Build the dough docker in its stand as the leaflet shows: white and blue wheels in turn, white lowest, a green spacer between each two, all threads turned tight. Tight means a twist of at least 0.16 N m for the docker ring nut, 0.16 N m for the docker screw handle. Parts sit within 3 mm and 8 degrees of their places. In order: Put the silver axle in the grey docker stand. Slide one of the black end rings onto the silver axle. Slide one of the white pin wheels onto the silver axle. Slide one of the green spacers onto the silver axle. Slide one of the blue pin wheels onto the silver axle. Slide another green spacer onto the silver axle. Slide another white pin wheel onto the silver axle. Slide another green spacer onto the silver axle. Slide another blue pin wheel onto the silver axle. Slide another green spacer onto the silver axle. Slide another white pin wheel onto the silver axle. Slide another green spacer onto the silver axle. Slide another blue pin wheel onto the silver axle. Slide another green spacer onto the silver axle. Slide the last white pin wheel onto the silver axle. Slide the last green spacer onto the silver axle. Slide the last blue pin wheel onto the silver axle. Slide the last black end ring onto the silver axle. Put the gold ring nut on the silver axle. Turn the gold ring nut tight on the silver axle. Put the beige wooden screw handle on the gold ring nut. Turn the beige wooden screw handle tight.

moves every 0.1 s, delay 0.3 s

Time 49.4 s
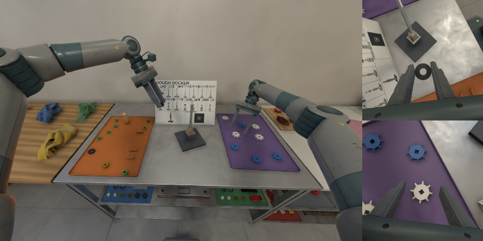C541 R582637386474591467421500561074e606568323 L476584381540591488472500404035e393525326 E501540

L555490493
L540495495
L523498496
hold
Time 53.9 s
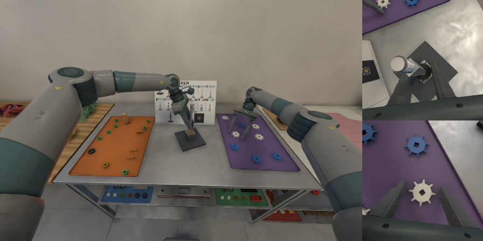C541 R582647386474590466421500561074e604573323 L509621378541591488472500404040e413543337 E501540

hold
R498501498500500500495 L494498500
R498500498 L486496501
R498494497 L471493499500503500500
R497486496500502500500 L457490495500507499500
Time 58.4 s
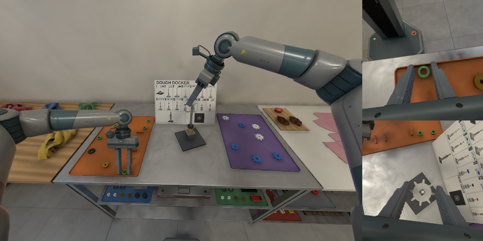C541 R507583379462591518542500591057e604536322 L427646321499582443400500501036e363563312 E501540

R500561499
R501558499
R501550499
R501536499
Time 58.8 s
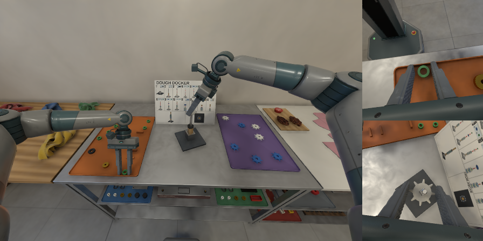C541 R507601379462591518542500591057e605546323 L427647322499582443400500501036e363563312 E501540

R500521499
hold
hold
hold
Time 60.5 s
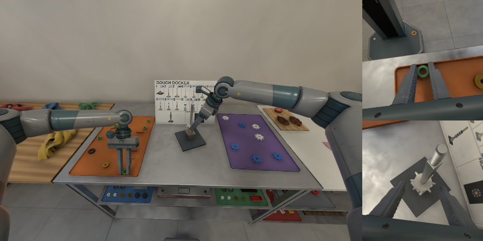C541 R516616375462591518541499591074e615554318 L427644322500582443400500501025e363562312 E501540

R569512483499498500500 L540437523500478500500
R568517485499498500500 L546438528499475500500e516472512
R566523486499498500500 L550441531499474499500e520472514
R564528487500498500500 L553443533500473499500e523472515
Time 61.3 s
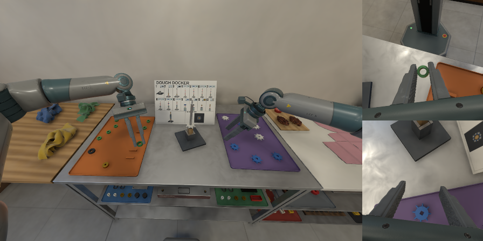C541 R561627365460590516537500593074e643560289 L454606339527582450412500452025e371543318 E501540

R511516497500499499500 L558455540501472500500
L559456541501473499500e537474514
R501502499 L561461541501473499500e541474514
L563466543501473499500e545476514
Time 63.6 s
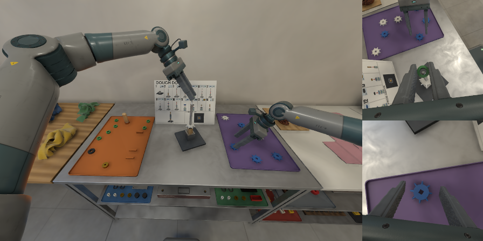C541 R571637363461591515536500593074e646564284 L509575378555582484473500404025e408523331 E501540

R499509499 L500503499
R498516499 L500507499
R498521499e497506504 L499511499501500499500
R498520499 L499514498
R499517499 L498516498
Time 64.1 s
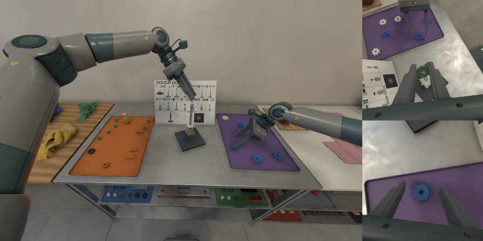C541 R571639363461591515536500593074e646566284 L509575378555582484473500404025e409524332 E501540

R499511499 L499521498
R500506499 L499527499
R499502499 L499538499
L499547499e501525507
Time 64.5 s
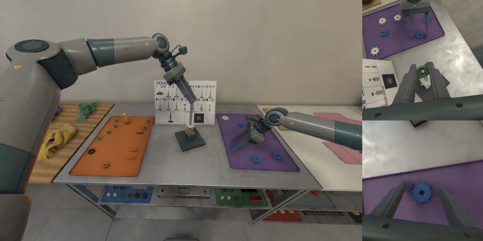C541 R570646363461591515536500593074e646568285 L509581378556582485473501404025e407527332 E501540

L499555499500500500500e502528507
L499557499
L499554498
L499547499
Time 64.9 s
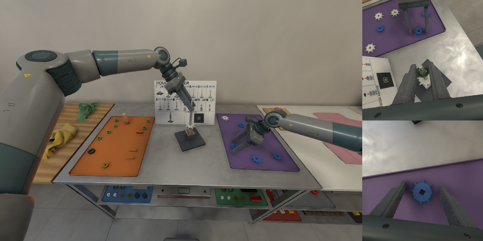C541 R570647363461591515536500593074e645568285 L509595378556582485473500404025e406535334 E501540

L499533499
L499518499
L499507499
hold
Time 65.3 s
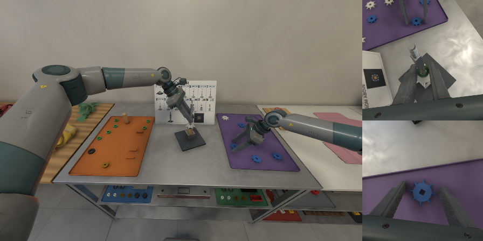C541 R570647363461591515536500593074e646568285 L510613378555582484473500404025e406544336 E501540

hold
hold
R499499500500500500479 L499499499500500500518
hold
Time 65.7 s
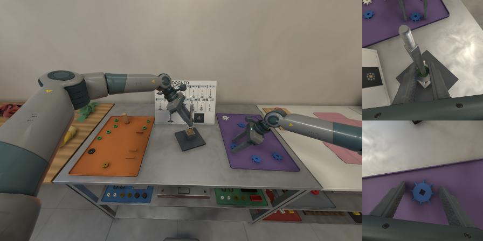C541 R570647363461591515536500593074e646568285 L510616378555582485473500404025e406545336 E501540

hold
hold
L495498500
R499499499500500500495 L489497501
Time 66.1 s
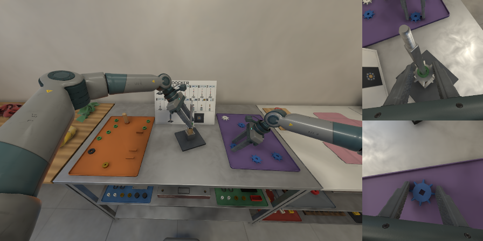C541 R570647363460591515536500593057e645568285 L510616378555582485473500404043e406545336 E501540

R499496499 L476494505
R498489499 L461492510500499501500
R495476500501501500500 L445492516501497502500e471498490
R492460501501503500500 L432496520501495503500e466497487
R486445502500506500500 L424502522501493504500e465499486
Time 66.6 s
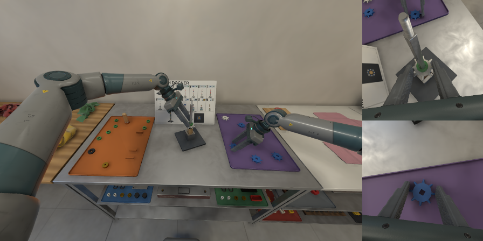C541 R570646363460591515536500593057e645568285 L503615380555582485473500404043e402545334 E501540

R479434504500508500500 L421508523501492505500e468503487
R472429506499509500500 L421515524501492506500e472504487
R467428508500510500500 L421520524501491506500
R463428509500511500500 L423525524501491506500
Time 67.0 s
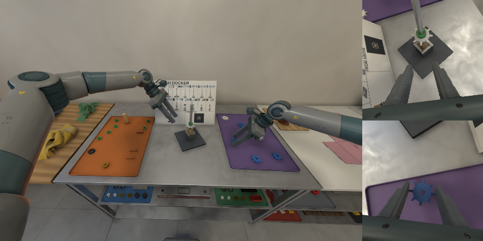C541 R567630364461590518541500591057e646562285 L479615388553584490480501402043e389544329 E501540

R460430509500512500500e476466530 L425530523500491506500
R456432510500512500500e472464532 L432534521500492506500
R454435511500512500500e466460534 L442536517500493506500
R451438512500511500500 L456534512501495505500
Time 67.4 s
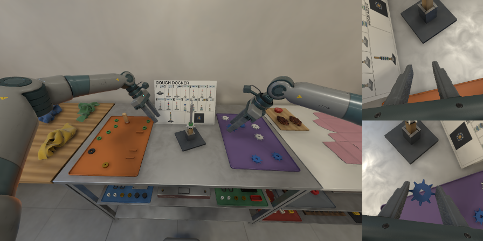C541 R555606367464591523553500585057e640551293 L452623396548588496490500400043e380547325 E501540

R448442512500511500500 L472527508501496503500
R442449513500511500500 L484517504
R437460514501510500500 L493508501
R436474514501509500500
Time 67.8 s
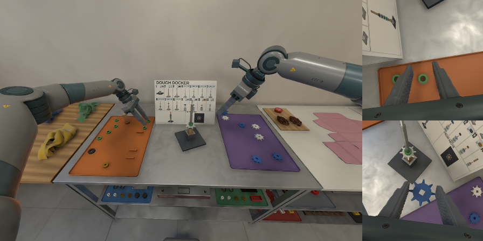C541 R539584372468591527564500577057e629537304 L436635401543590499497500400043e378553324 E501540

R438488514
R448497511501504501500e455490525
R463502508
R478502504
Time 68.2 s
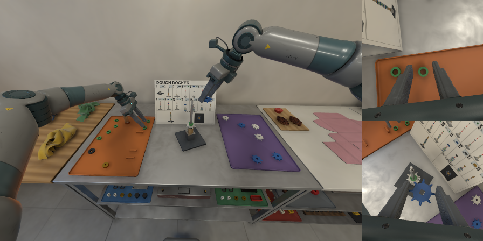C541 R517574377471591530572500569057e610528316 L434637402543590499498500400043e378555324 E501540

hold
hold
R500500499
hold
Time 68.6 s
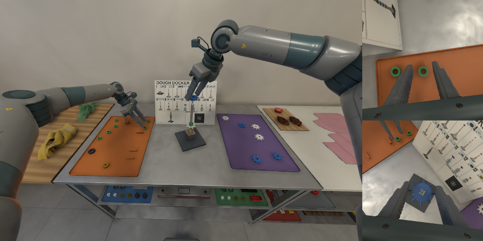C541 R507575379471591531573500568057e602527321 L434638402543590499498500400043e378555324 E501540

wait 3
R502499498 L502498499
L503498499
R502499498
hold
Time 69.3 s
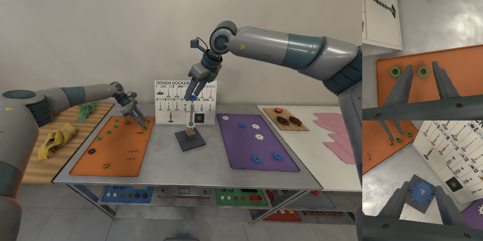C541 R506575379471590531573500568057e602527321 L434638402543590500498500400043e378555324 E501540

hold
hold
R501501499 L501503499
R501503499 L501509499
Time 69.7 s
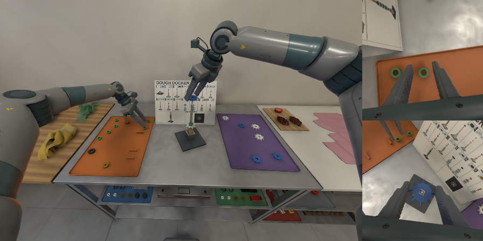C541 R507575379471590531573500568057e602527321 L435637402543590500498500400043e378555324 E501540

R501507499 L500516499
R501511499 L500521500
R501514499 L500520500
R501516499 L501517499
R501519499500501500500 L501510499
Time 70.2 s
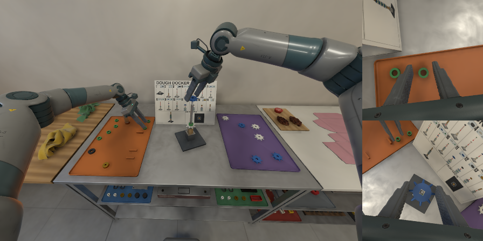C541 R507577379471590531573500568057e602528321 L435641402543590499498500400043e379558324 E501540

R501523499 L501506498
R501533499
R501544499 L500500499
R501553498
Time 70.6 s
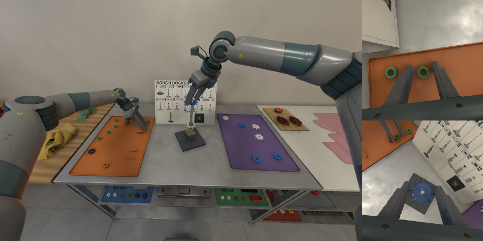C541 R507583379471591531574500568057e603532322 L435647402543590499498500400043e380561325 E501540

R501555499e501529505
R500552499
R500546499
R500532498
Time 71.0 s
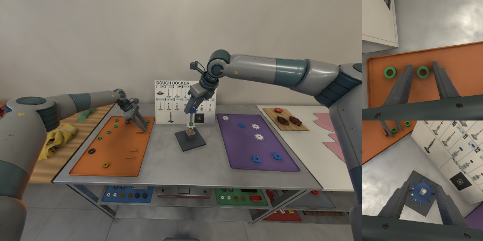C541 R507598379471591531574500568057e604541323 L435647402543590499498500400043e380561325 E501540

R501518498
hold
hold
hold
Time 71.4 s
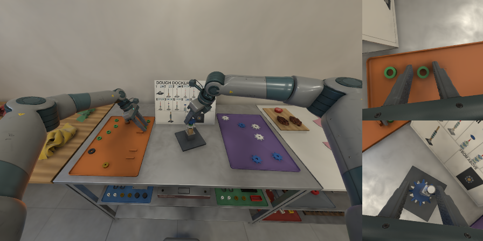C541 R507613379471591531574500568057e604547324 L435647402543590499498500400043e380561325 E501540

R500499499500500500517 L501500499500500501479
hold
L501500499
hold
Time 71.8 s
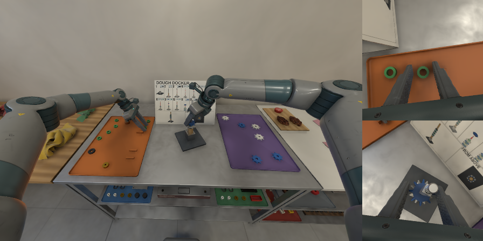C541 R507614379471591531574500568062e604548324 L435647402543590499498500400037e380561325 E501540

R501499498 L501500499500500500495
R505498494
R512496489 L501498499
R524491485 L502493498
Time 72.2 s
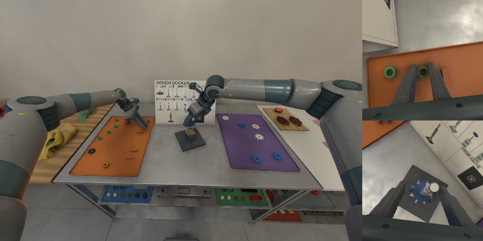C541 R507614379471591531574500568074e604548324 L435647402542591499498500400025e380561325 E501540

R536485484500502500500 L503484498
R547479494500505500500 L508467496
R555478507500508500500e532490476 L515452494e500472500
R560482526500511500500 L525439491e503463500
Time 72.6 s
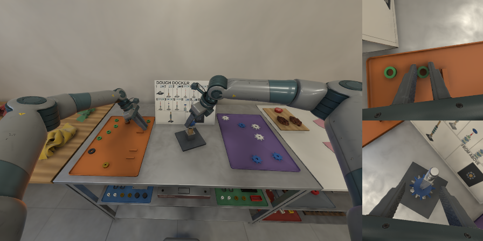C541 R512613376471590531574500567074e611547320 L435647402542591499498500400025e380559325 E501540

R561488542500513500500 L533433488e505460499
R560497552499514500500 L541432485e509460500
R558505557500515499500 L547434484e514462502
R556513558500515499500 L551436482e518463503
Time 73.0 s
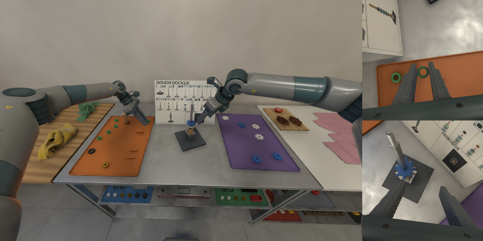C541 R530606380474590534580500560074e621544312 L440630401542591500499500400025e379548324 E501540

R554519558501515499500 L554437481e522464504
R552527557501515499500 L556440480e525466504
R549532556501516499500 L558443480e530466505
R546540553501516500500 L561446479
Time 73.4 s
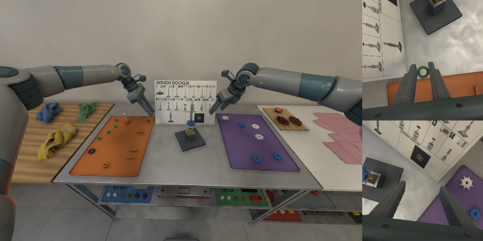C541 R550608400481591537589501545074e621547313 L456608395542591499499500400025e383534324 E501540

R543544550501515499500 L563449478
R537547542502513499500 L566455477
R530545534502511499500 L567462477
R520536523502508499500 L565473477e544480506
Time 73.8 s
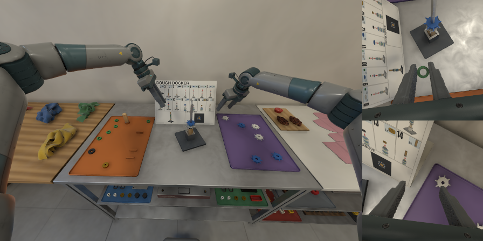C541 R567620419487591539596501528074e615554318 L477589389542591499498500400025e394521325 E501540

R512526514 L559481479
R504514506 L545491483
L531496488501500499500
L516499493
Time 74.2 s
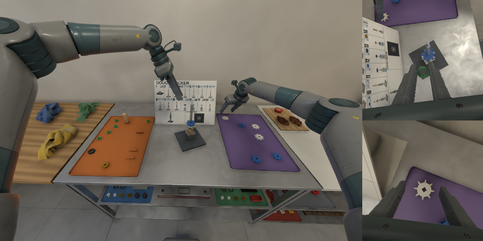C541 R577634430493591541599501517074e608562322 L499576381542591499498499400025e408513326 E501540

hold
hold
hold
hold
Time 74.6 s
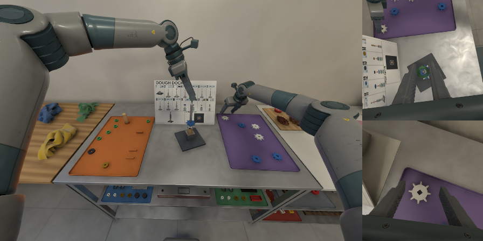C541 R578637432493591542599500516074e608563322 L510575378542591499498500400025e413511327 E501540

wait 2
R498498499 L497499499
hold
L497500499
R498498498
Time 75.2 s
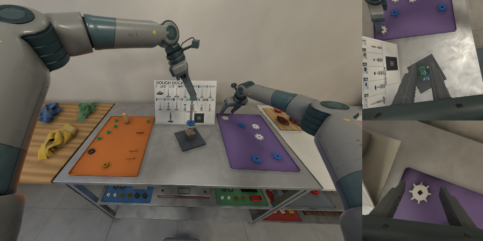C541 R578637432494590542599500516074e608563322 L510575378542591500498500400025e413512327 E501540

hold
hold
R499498499
hold
